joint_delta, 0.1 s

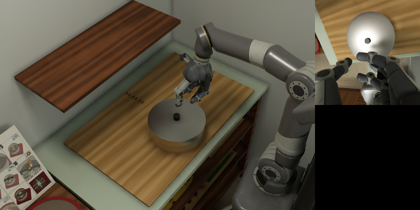R joints 7 -7 -12 110 -14 90 67, 453 -77 253, 11 21 -97, -42 -87 -24, 53, tips 0 -57 176, 30 -17 152, 0 19 178, -30 -17 151. Torso joints 616. Base. Camera 4 872 1321, 37 -58 -73, -86 -50 -4

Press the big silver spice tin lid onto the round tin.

done
